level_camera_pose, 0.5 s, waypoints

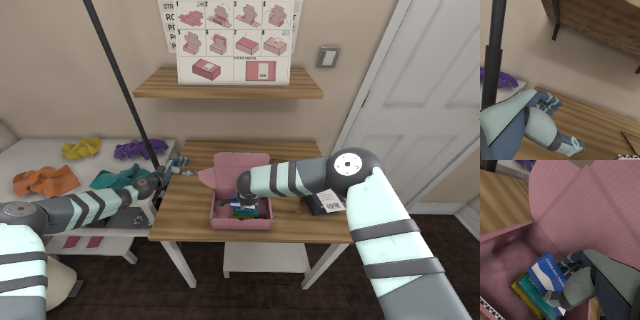R 11 595 417, -1 100 0, 1 0 100, 46, tips 13 13 104, 17 72 105, 3 71 105, -10 67 102. L -206 523 539, 86 34 38, 41 0 -91, 66, tips 13 0 105, 17 -79 106, 3 -79 105, -11 -79 102. Base. Head 0 42. Camera 1457, 0 67 74, 100 0 0
R503649354499600500501500600046t500500500i500500500m500500500r500500500 L448631385586534538541500409066t500500500i500500500m500500500r500500500 B500500500 E500500

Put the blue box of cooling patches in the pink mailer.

R503657354498600501502500600030t502529492i500481497m500490497r500496500 L448631384586534538541500409066m500501500
